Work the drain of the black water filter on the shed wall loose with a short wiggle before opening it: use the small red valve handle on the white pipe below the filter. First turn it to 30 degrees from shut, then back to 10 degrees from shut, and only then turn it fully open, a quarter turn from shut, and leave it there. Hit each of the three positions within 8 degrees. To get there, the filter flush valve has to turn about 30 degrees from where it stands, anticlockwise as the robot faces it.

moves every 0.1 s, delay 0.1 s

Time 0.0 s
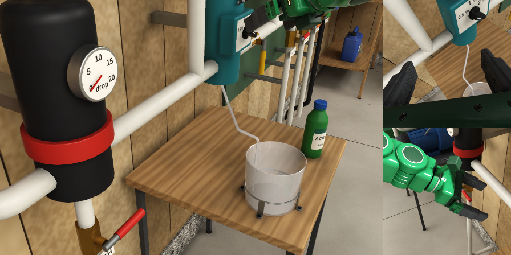C531 R539551442454556569586509551094e617479361

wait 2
Re503499506
Re506498510
Re506498510
Re506499510
Re506499511
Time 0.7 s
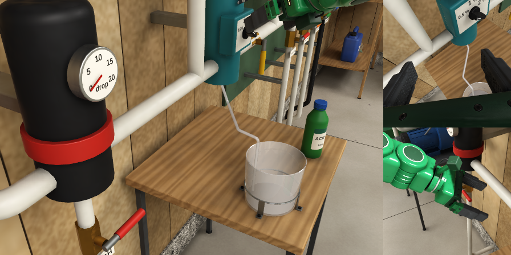C531 R539552442454556569586509550094e620478366

Re507499512
Re507500513
Re508501514
Re508501514
R500504495500502501500e502502504
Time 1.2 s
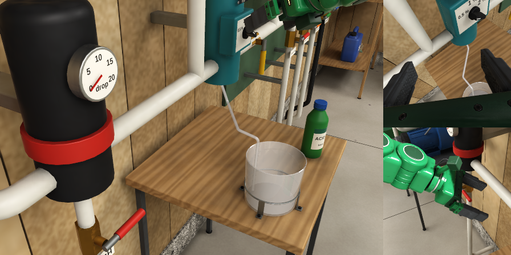C531 R539552442454556568586509551094e624478373

R500510488499504504500
R498519479498506507500
R497528471497508509500
R496533467496509511500e471519450
R493533467495508512500e477520465
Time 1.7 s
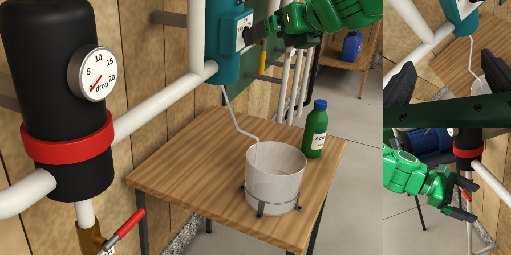C531 R538563430454553572589523540094e613484354

R491533468495508513500e479520474
R488533468495507514500e478522476
R485533468494506515497e479522483
R482535468494504516500e479522495
R479538468494503517495e477524505
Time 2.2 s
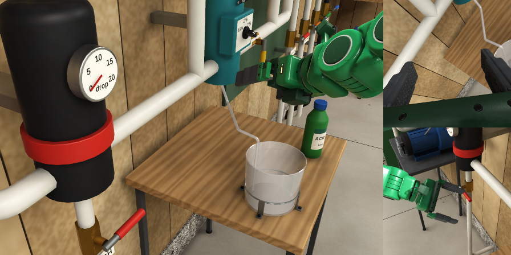C531 R532579414451547573584546527091e602496344

R475537468493503517500e474527511
R473534470492502518496
R472534472492500518500
R470534473492499517495
R469532475491498517500
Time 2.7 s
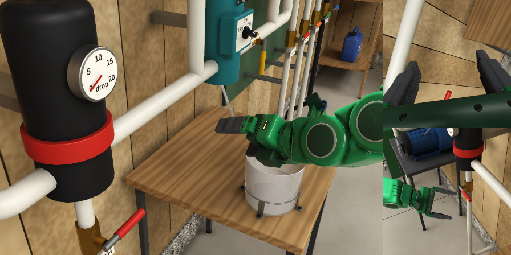C531 R518599397439539569565574516077e587513350

R468531477491497517496
R467529479491497516500
R467529481490497516497e472537493
R466526483490496516500e470535477
R467528483490495515500e470536471
